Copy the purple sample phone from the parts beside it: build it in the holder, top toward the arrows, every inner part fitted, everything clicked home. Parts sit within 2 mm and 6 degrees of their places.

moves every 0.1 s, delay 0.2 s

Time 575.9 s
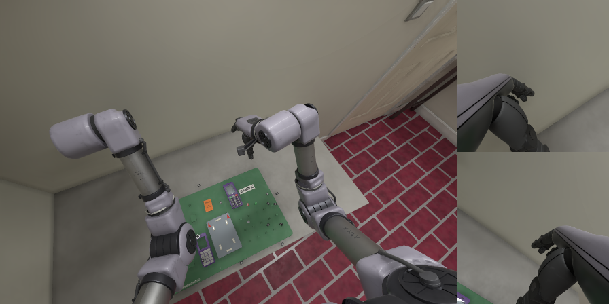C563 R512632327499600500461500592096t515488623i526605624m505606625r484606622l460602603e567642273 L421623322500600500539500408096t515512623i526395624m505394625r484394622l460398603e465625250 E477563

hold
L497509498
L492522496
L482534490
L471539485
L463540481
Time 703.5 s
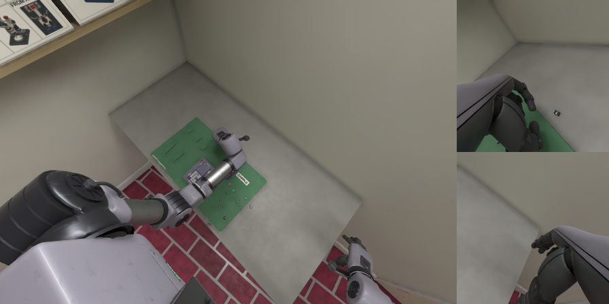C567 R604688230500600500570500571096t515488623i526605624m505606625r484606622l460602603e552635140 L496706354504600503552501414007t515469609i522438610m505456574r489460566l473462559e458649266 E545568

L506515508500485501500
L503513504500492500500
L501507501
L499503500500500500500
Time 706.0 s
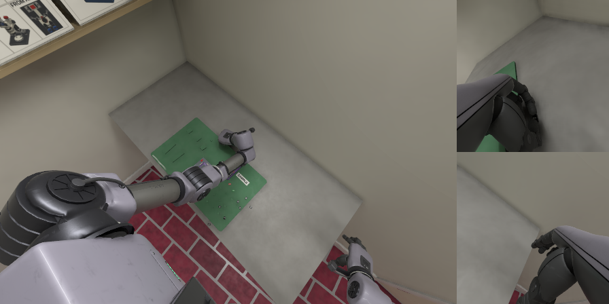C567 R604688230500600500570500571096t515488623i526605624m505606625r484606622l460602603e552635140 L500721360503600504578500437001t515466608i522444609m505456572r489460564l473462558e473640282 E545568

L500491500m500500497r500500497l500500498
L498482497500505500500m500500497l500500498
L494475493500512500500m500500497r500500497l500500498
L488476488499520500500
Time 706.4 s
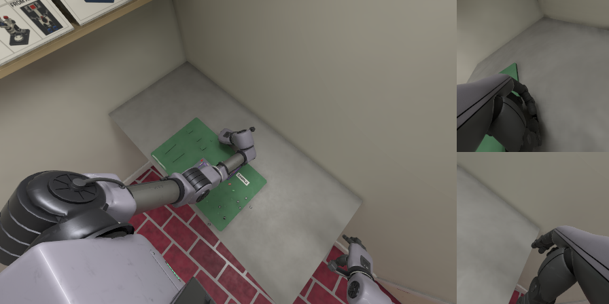C567 R604688230500600500570500571096t515488623i526605624m505606625r484606622l460602603e552635140 L500716360504600504576500435001t515466608i522444609m505456568r489460561l473462555e470642280 E545568

L485480484500526500500m500500497r500499498l500499498
L483483482500532500500
L482487481500534500500
L482490482501534500500m500499499r500499499l500499499
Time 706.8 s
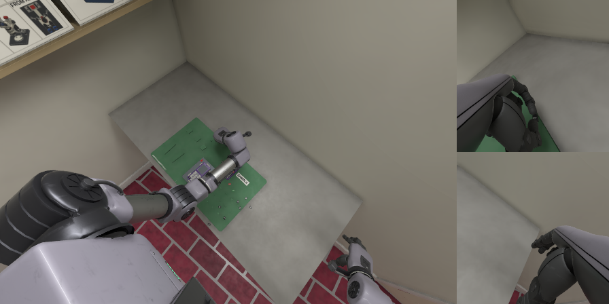C567 R604688230500600500570501571096t515488623i526605624m505606625r484606622l460602603e552635140 L494707353505600502548499412001t515466608i522444609m505456565r488459558l473461553e455649265 E545568

L482492481501534500500
L482494481500534500500
L483495481500533500500
L483496482500533500500
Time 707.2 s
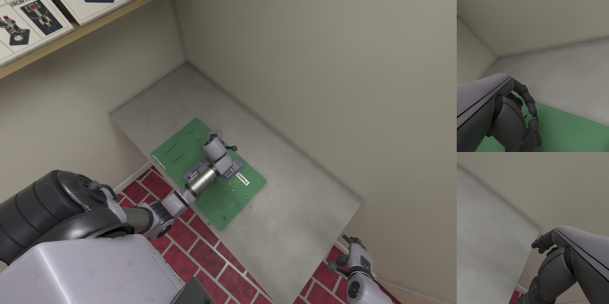C567 R604688230500600500570501571096t515488623i526605624m505606625r484606622l460602603e552635140 L487704345505600500500500400001t515466608i522444609m505455564r488458557l472461552e437651254 E545568

L482497481499534500500
L482498481499534500500
L482498481499534499500
L482499481499534499500
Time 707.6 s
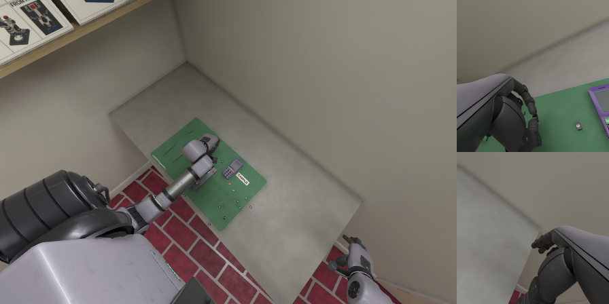C567 R604688230500600500570501571096t515488623i526605624m505606625r484606622l460602603e552635140 L480702337504600498453500412001t515466608i522444609m505455564r488458557l472461552e417648252 E545568

L482500482499534500500
L483501481499534500500
L483501481499534499500
L482502482499533499500
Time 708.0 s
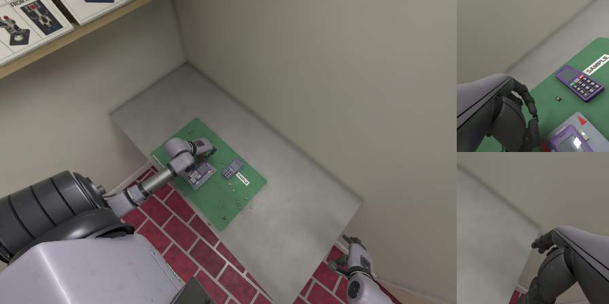C567 R604688230500600500570500571096t515488623i526605624m505606625r484606622l460602603e552635140 L472702328502600496416500446001t515466608i522444609m505455564r488458557l472461552e397640258 E545568

L482502482499533500500
L482503482498533500500
L482504481498534500500
L481505482499534500500
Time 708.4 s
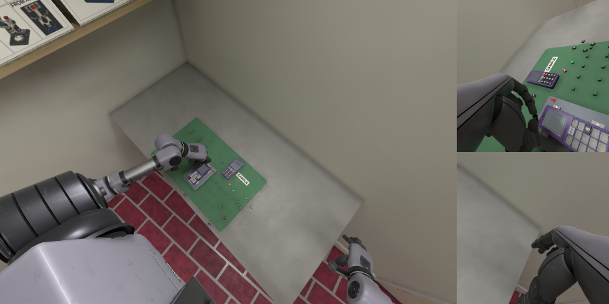C567 R604688230500600500570500571096t515488623i526605624m505606625r484606622l460602603e552635140 L465702320500600496400500492001t515466608i522444609m505455564r488458557l472461552e385631269 E545568

L482506482499533501500
L484507483499531501500
L487508486499526500500
L489512489499520500500
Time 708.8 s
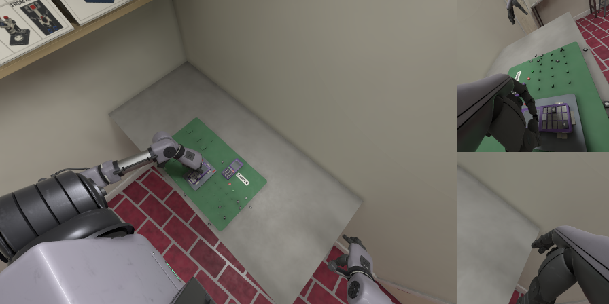C567 R604688230500600500570500571096t515488623i526605624m505606625r484606622l460602603e552635140 L458705312498600496408500539001t515466608i522444609m505455564r488458557l472461552e383628275 E545568

L492514493499514501500
L496513496499508501500
L499511499
L500506500
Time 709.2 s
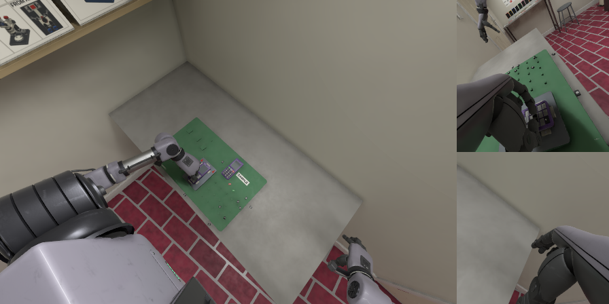C567 R604688230500600500570500571096t515488623i526605624m505606625r484606622l460602603e552635140 L455710309497600496419500559001t515466608i522444609m505455564r488458557l472461552e387631273 E545568

hold
hold
L499502500
L499504500
L500504500
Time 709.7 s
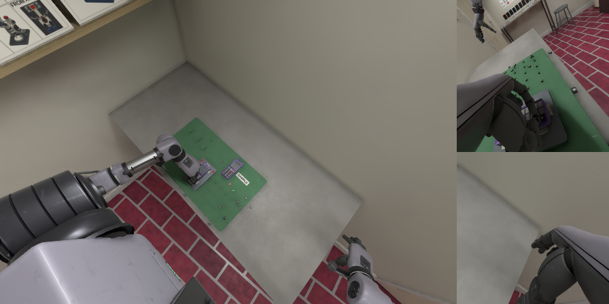C567 R604688230500600500570500571096t515488623i526605624m505606625r484606622l460602603e552635140 L455711309497600496419500559001t515466608i522444609m505455564r488458557l472461552e388633273 E545568

L500504500
hold
hold
hold
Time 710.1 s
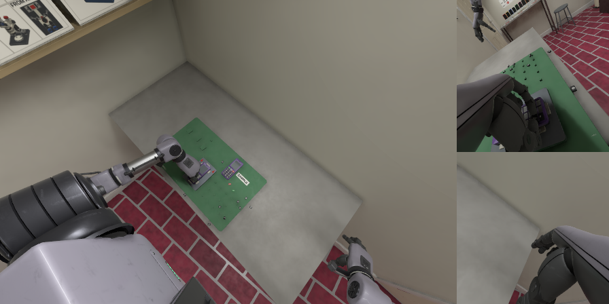C567 R604688230500600500570500571096t515488623i526605624m505606625r484606622l460602603e552635140 L455713308497600496419500559001t515466608i522444610m505455564r488458557l472461552e389634272 E545568

Lt501498500i500502499
Lt500501500i500501500
Li500499500
hold
Lt500502500i500498500
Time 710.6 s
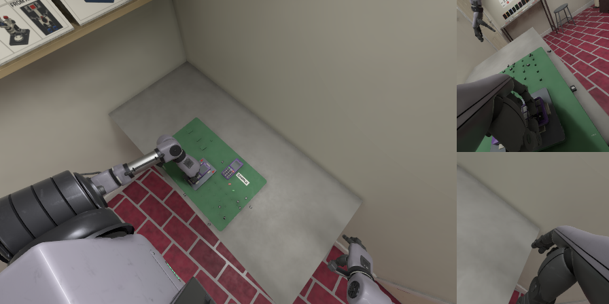C567 R604688230500600500570500571096t515488623i526605624m505606625r484606622l460602603e552635140 L455713309497600496419500559001t515466608i522444610m505455564r488458557l472461552e389634272 E545568

Lt500503500i500495500m500501503r500501503l500501502
Lm500501506r500501505l500501504
Li500496500m500501507r500501506l500501505
Lm500500506r500501505l500501505
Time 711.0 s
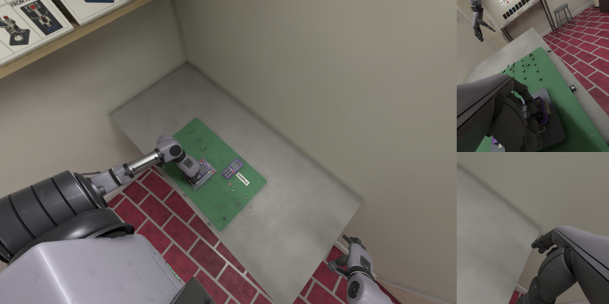C567 R604688230500600500570500571096t515488623i526605624m505606625r484606622l460602603e552635140 L455713309497600496419500559005t515468608i522441610m505456566r488459559l473461553e389633272 E545568

Lm500500504r500500504
L500498500m500500503
L500495499r500500501l500500501
L503494497499500499500
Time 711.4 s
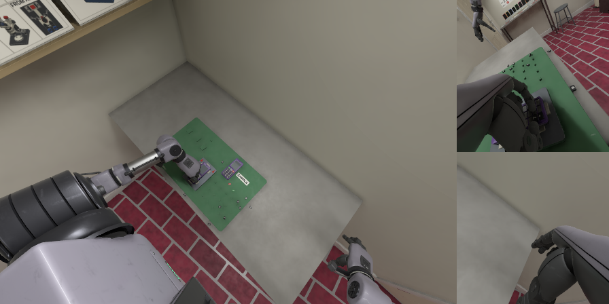C567 R604688230500600500570500571096t515488623i526605624m505606625r484606622l460602603e552635140 L455713309497600496419500559008t515470608i522438610m505456573r489460565l473462559e389633272 E545568

L508497492497500496500
L509501491497499496500
L505504495498499498500
L501506499
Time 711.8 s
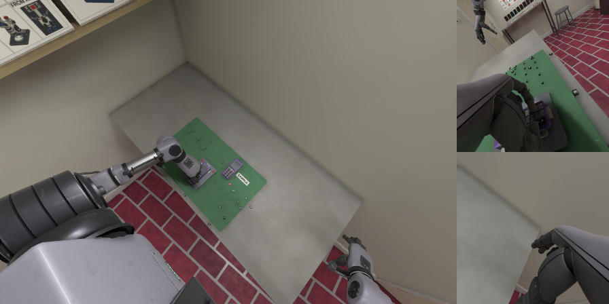C567 R604688230500600500570500571096t515488623i526605624m505606625r484606622l460602603e552635140 L456711307499600494419503559008t515470608i522438610m505457574r489460566l473462559e389633272 E545568

L500508500
L500507500
Lt500500502
Lt500501503
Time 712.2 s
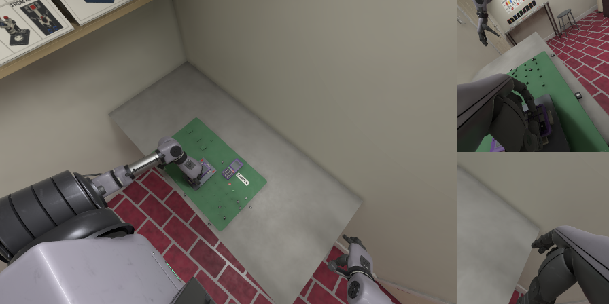C567 R603688230500600500570500571096t515488623i526605624m505606625r484606622l460602603e552635140 L457713306501600492419505558007t516469606i522438610m505457574r489460566l473462559e391635271 E545568

hold
hold
L500498498t499502504
L500490498
L500475499t499502503
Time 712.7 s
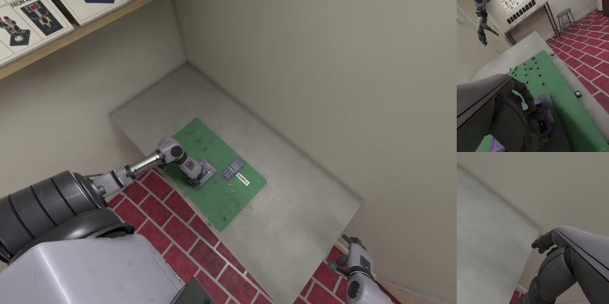C567 R604688230500600500570500571096t515488623i526605624m505606625r484606622l460602603e552635140 L458713306501600493419505558007t516469608i522438610m505457574r489460566l473462559e390634271 E545568

L500464501t500500499
L500473501
hold
hold
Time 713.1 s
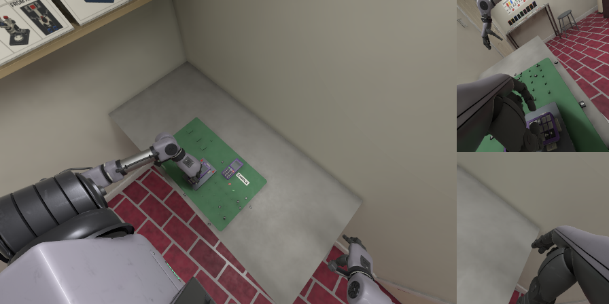C567 R603688230500600500570500571096t515488623i526605624m505606625r484606622l460602603e552635140 L457702306501600493419505558008t515470609i522438610m505457574r489460566l473462559e383627276 E545568

hold
hold
B494498494
B482494485
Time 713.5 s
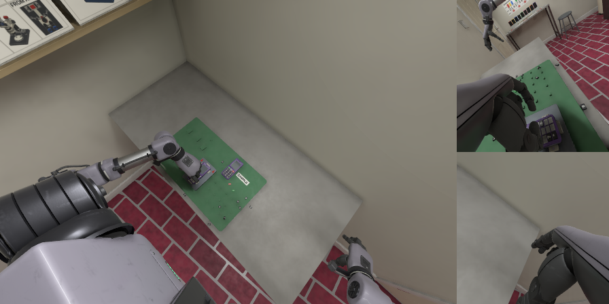C567 R604688230500600500570500571096t515488623i526605624m505606625r484606622l460602603e552635140 L457702306501600492419505558008t515470609i522438610m505457574r489460566l473462559e383627276 E545568

L499500497 B469491474
B458488464
B449485456
B443484451
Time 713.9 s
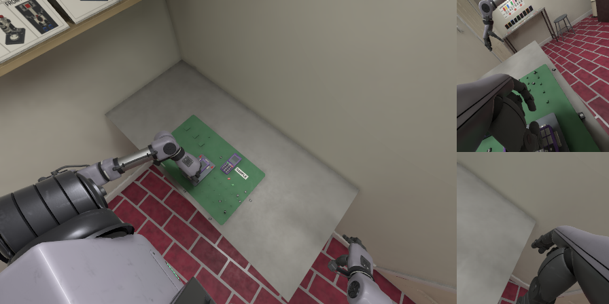C567 R603690221500600500572500569096t515488623i526605624m505606625r484606622l460602603e548637132 L459703301501600492421506561008t515470609i522438610m505457574r489460566l473462559e383629274 E545568

B438483448
B437483447
B440483449
B446485453
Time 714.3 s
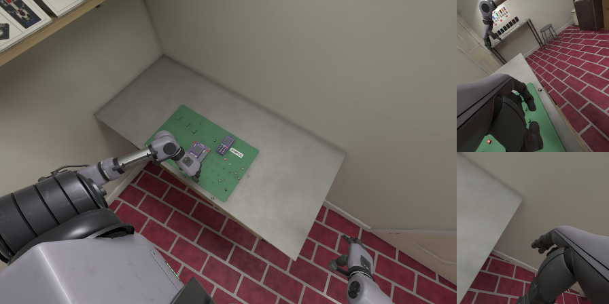C569 R605692216499600500572501570096t515488623i526605624m505606625r484606622l460602603e551639127 L461706295501600492420505560008t515470609i522438610m505457574r489460566l473462559e385631268 E545568

B454487461
B463489469
B476493479
B488497489
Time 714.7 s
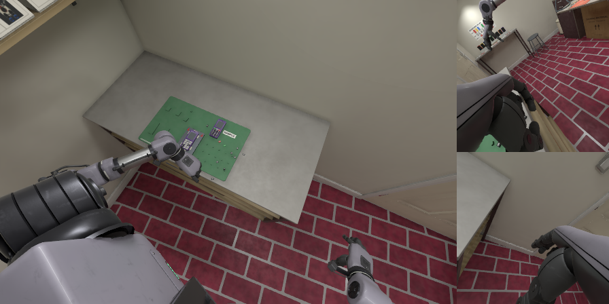C568 R604692219499600500572501570096t515488623i526605624m505606625r484606622l460602603e550638131 L459705298501600492420505560008t515470609i522438610m505457574r489460566l473462559e384630271 E545568

hold
hold
hold
hold
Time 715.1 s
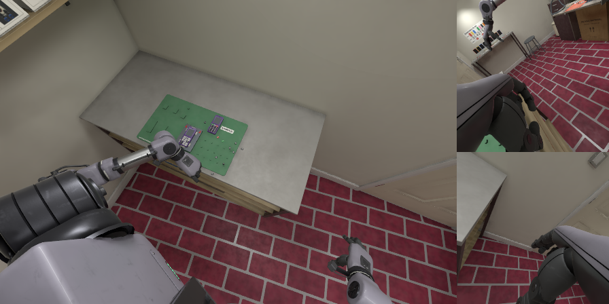C568 R605690228500600500571500571096t515488623i526605624m505606625r484606622l460602603e552637138 L459703305501600492419505559008t515470609i522438610m505457574r489460566l473462559e384628276 E545568

hold
hold
L508501506500492500500t500497500i500503500
L518502512500484500500t500498499i500502499
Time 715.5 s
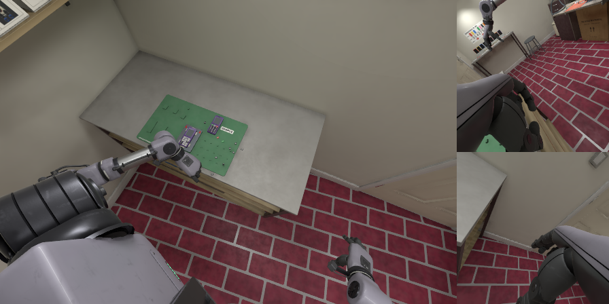C568 R605690228500600500571500571096t515488623i526605624m505606625r484606622l460602603e552637138 L459703305501600492419506559008t515470609i522438610m505457574r489460566l473462559e384628276 E545568

L527502518500477501500t501495498i500505498m500500498r500500498l500500499
L531501522501472501500t500501500i500501500m500500501r500500501l500500501
L535501525501468501500t500499499i500502499m500500499r500500501l500500499
L536501525501467501500t500501501i500499501m500500501l500500501
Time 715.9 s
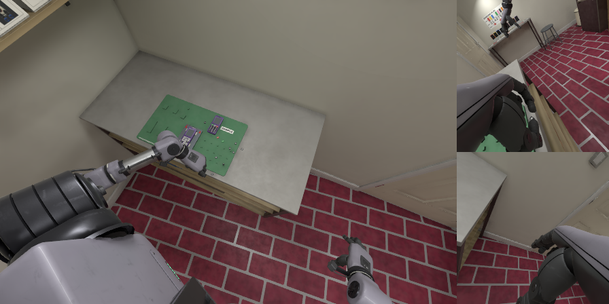C568 R605690228500600500571500571096t515488623i526605624m505606625r484606622l460602603e552637138 L469704312502600493405505531002t516466608i522442608m505457573r489460565l473462559e390634273 E545568

L537501526501466501500
L538501526501466501500
L538501526501466501500
L538502526501465501500
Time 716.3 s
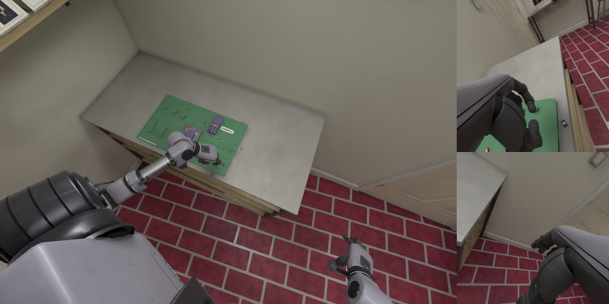C568 R604690228500600500571500571096t515488623i526605624m505606625r484606622l460602603e552637138 L485705323504600494402503483003t516467608i522441609m505457574r489460566l473462560e406645264 E545568

L538503527501465501500
L538504527501465502500
L537505526501466502500
L537507525501467501500
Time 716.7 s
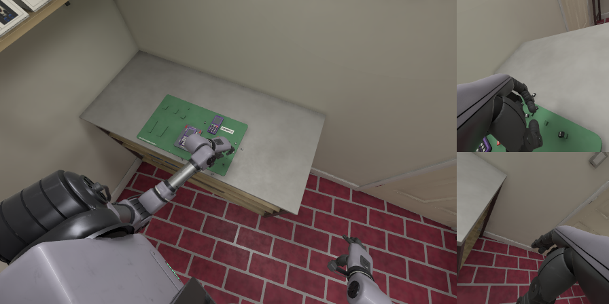C568 R605690228500600500571500571096t515488623i526605624m505606625r484606622l460602603e552637138 L501706334505600496423501437004t516467609i522441609m505457574r489460566l473462560e431653257 E545568

L535509523500469501500
L530511520500473501500
L522515515501480501500
L514518509501487501500
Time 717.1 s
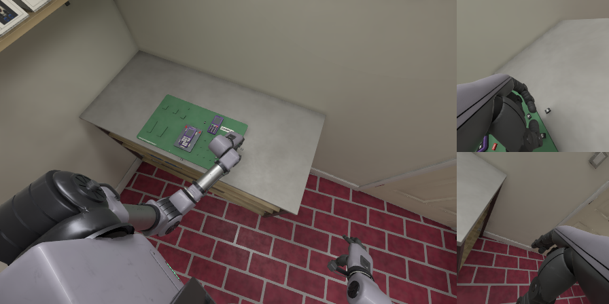C568 R605690228500600500571500571096t515488623i526605624m505606625r484606622l460602603e552637138 L515710344506600497457500410004t516467609i522441609m505457574r489460566l473462560e454652259 E545568

L506514504
L502508502501498500500
hold
hold
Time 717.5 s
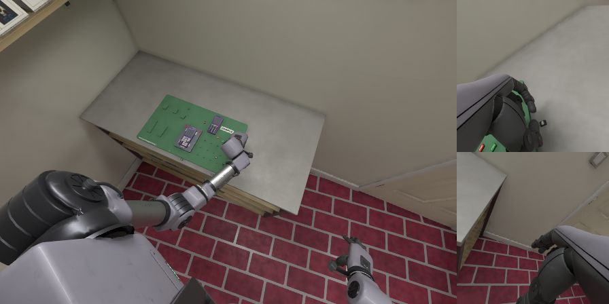C568 R604690228500600500571500571096t515488623i526605624m505606625r484606622l460602603e552637138 L519715347505600498468500405004t516467609i522441609m505457574r489460566l473462560e459651262 E545568

hold
L499509500
L499517500
L499518500
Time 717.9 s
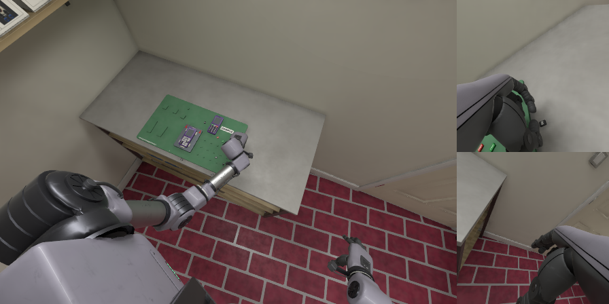C568 R605690228500600500571500571096t515488623i526605624m505606625r484606622l460602603e552637138 L519717347505600499469500405004t516467609i522441609m505457574r489460566l473462560e459651262 E545568

L500513500
hold
L500502500500499500500
L500500500
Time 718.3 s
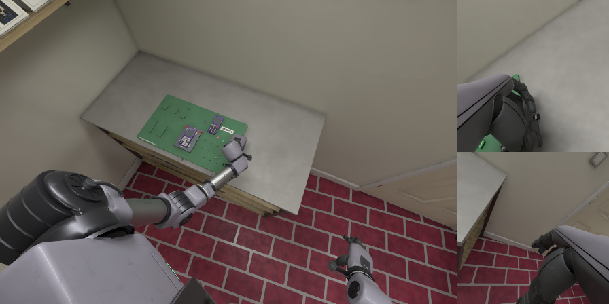C568 R605690228500600500571500571096t515488623i526605624m505606625r484606622l460602603e552637138 L519722347505600499468500405004t516467609i522441609m505457574r489460566l473462560e460650264 E545568

hold
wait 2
Lt500496500i500503500
Lt500494500i500505500
hold
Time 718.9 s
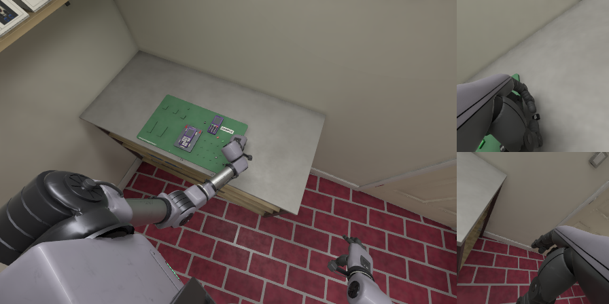C568 R605690228500600500571500571096t515488623i526605624m505606625r484606622l460602603e552637138 L519722347505600499469500405003t516467609i522441609m505457574r489460566l473462560e460650264 E545568

Lt500496500i500505500
Lt500501499i500501499
Lt500498498i500503498m500500499r500500499l500500499
Lt501497497i500504497m500500497r500500497l500500497
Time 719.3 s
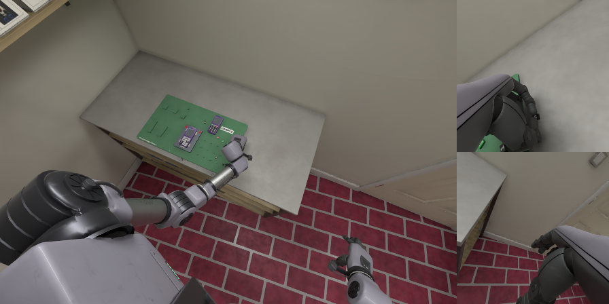C568 R605690228500600500571500571096t515488623i526605624m505606625r484606622l460602603e552637138 L519722347505600499469500405000t516463609i522445610m505457574r489460566l473462560e460650264 E545568

Lt501496498
L500498500m500500497r500500497
L500494500m500500497r500500497l500500498
L498486500m500500497l500500498
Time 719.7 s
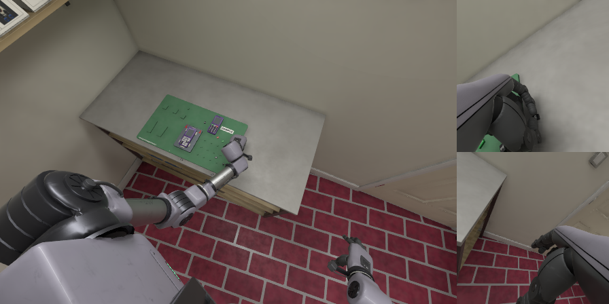C568 R605690228500600500571500571096t515488623i526605624m505606625r484606622l460602603e552637138 L519722347505600499469500405000t516463608i522445609m505456571r489460563l473462557e460650264 E545568

L493477501m500500497r500500497l500500498
L481472502m500500497r500500497l500500498
L465471504
L452475505m500500497r500499498l500499498
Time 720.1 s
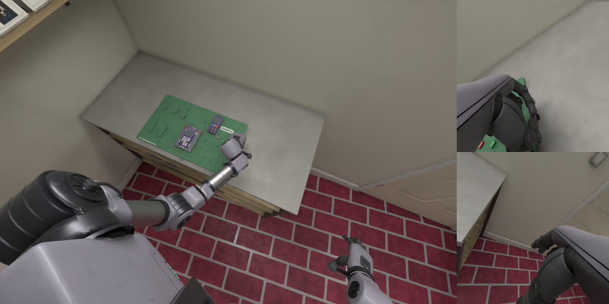C568 R605690228500600500571500571096t515488623i526605624m505606625r484606622l460602603e552637138 L515713347505600499469500405000t516463608i522445609m505456567r489460560l473462555e456651261 E545568

L444481505
L441488505499499501500
L440492506
L439495506500499500500
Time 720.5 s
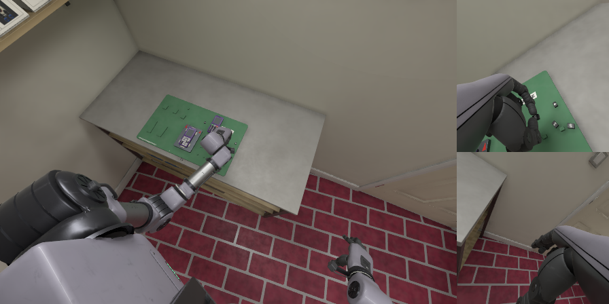C568 R605690228500600500571501571096t515488623i526605624m505606625r484606622l460602603e552637138 L493705349505600499470500405000t516463608i522445609m505456565r488459558l473461553e435653261 E545568

L439497506500499500500
L440501505500499500500
L439504506500499500500
L442506505
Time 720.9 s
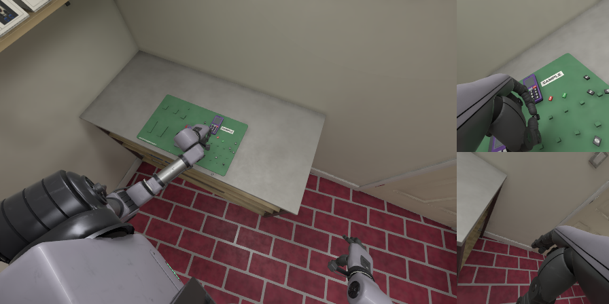C568 R605690228500600500571500571096t515488623i526605624m505606625r484606622l460602603e552637138 L467704352505600499471500404000t516463608i522445609m505456564r488459558l473461553e407646265 E545568

L449508505500499500500
L461512503
L474515502
L485516501
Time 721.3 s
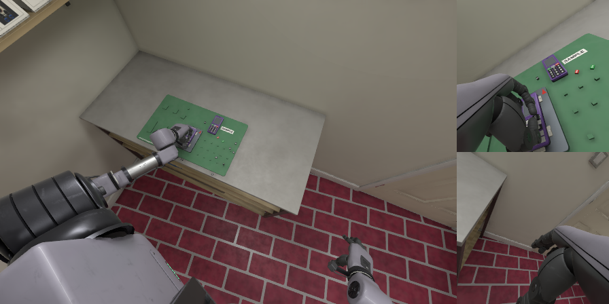C568 R604690228499600500571501571096t515488623i526605624m505606625r484606622l460602603e552637138 L447706354505600499472500404000t516463608i522445609m505456564r488459558l473461553e390635269 E545568

L493514500
L499510500
hold
hold
